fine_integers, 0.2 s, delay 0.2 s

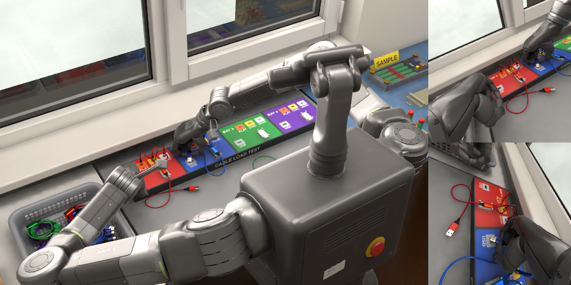R 580 -20 31, 0 -8 -100, 58 81 -7, 2, tips 18 34 105, 20 58 106, 7 43 70, -10 41 63, -21 39 56. L 497 169 67, 6 -35 -94, -99 12 -11, 0, tips 17 -40 106, 19 -52 107, 6 -44 68, -10 -42 61, -22 -41 55. Base. Camera -482 551 1160, 64 -39 -67, -52 -85 0
58038,-2019,3072,9456,29726,-1175,187,1776,3367,10538,1974,5777,10632,658,4331,7028,-981,4056,6252,-2081,3919,5637,49723,16930,6725,19119,-22067,4502,0,1730,-4049,10595,1908,-5236,10737,628,-4378,6773,-1032,-4160,6057,-2152,-4065,5484,0,0,0

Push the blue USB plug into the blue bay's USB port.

57674,-1651,4337,6813,27537,-902,0,2280,6399,8341,2474,3077,8532,659,4336,6609,-975,4050,5844,-2064,3921,5346,49701,16945,6741,19120,-22062,4494,0,1754,-4184,10554,1966,-5081,10650,603,-4382,6795,-1051,-4183,6057,-2069,-4083,5404,11,-5,0
